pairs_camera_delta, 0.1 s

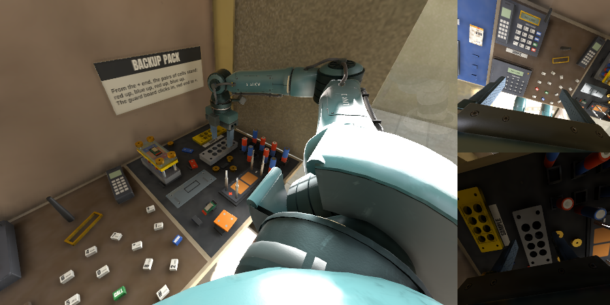R -25 -49 657, 0 77 64, 75 43 -51, 67. L -412 59 173, 0 77 63, 60 -51 62, 110. Base. Head -53 39. Camera 438, 0 -77 -63

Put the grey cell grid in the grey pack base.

R: position x=+2 y=-4 z=+2 rotation rx=+0.0 ry=-0.1 rz=+0.0 grip=+6 | L: position x=+0 y=+0 z=+0 | base forward=+0 left=+0 turn_left=+0.0
